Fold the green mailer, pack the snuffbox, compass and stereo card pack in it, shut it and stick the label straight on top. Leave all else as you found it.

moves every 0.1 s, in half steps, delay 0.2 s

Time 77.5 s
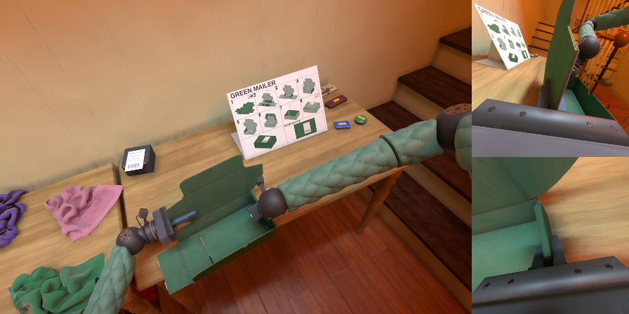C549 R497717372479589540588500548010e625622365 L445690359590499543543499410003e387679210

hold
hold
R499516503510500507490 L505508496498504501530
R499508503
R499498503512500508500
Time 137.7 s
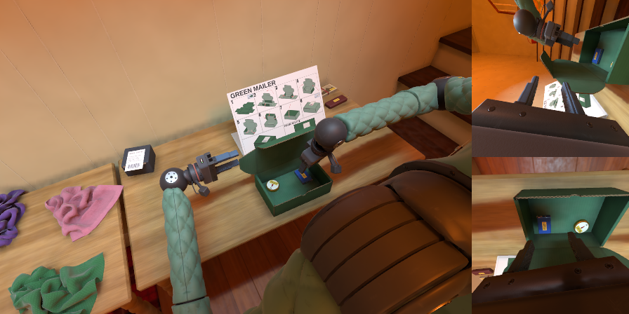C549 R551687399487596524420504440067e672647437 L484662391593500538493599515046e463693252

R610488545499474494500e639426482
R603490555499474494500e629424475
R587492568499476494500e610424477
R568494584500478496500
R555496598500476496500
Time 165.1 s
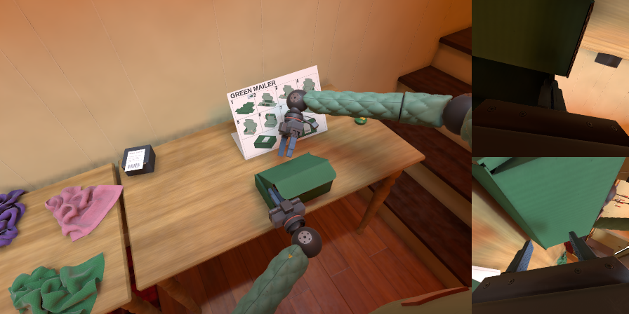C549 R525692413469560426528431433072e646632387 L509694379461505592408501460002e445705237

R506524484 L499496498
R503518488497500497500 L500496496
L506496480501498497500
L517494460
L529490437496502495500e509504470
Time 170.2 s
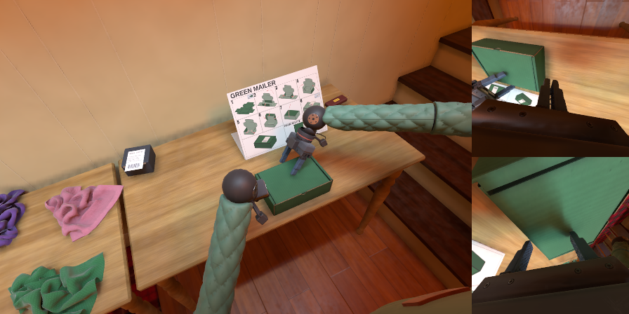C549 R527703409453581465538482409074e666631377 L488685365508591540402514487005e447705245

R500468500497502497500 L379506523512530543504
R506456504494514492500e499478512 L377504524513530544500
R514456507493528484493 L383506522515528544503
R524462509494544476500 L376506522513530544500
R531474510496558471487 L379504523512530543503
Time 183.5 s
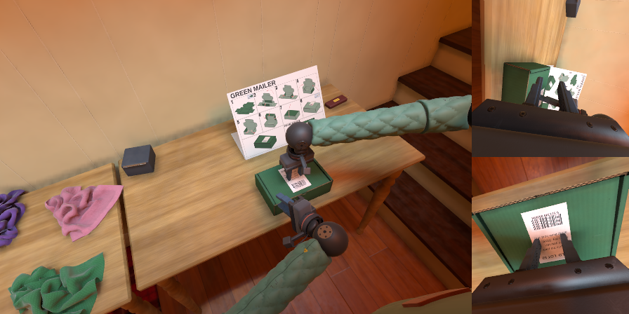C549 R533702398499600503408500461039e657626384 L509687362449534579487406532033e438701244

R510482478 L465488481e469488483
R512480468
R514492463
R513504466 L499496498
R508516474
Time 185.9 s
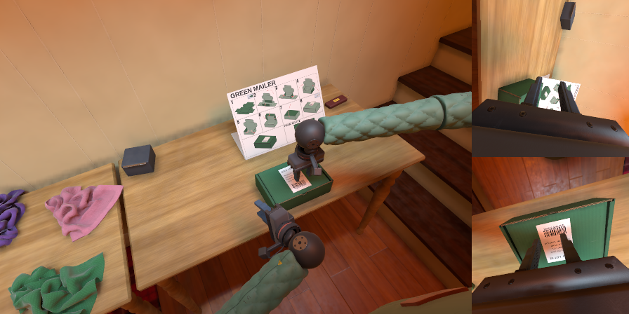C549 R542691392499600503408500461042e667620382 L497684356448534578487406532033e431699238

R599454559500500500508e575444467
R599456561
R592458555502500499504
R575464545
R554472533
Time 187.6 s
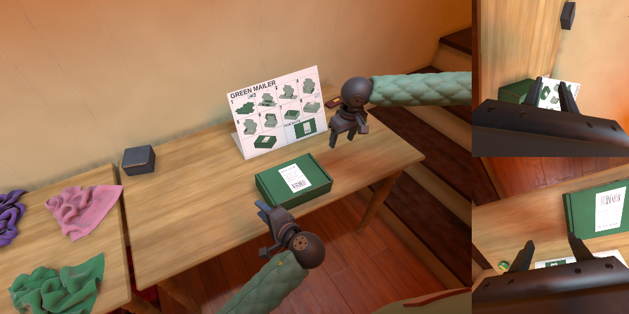C549 R574676412499600503408500461066e692603368 L497684356448534578487406532033e430698238

hold
hold
hold
hold
hold
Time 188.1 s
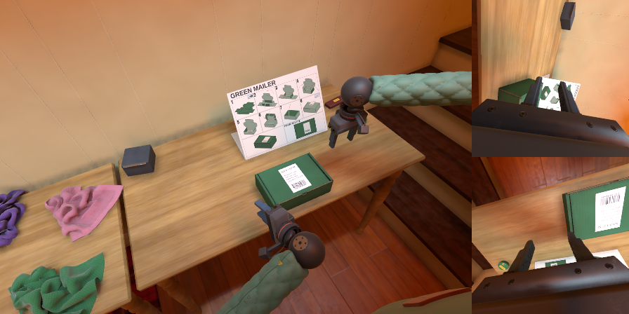C549 R574676412499600503408500461066e692603368 L497684356448534578487406532033e430698238

hold
hold
hold
hold
hold
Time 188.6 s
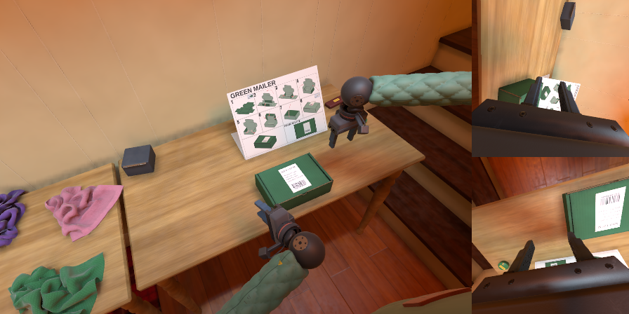C549 R574676412499600503408500461066e692603368 L497684356448534578487406532033e430698238

done
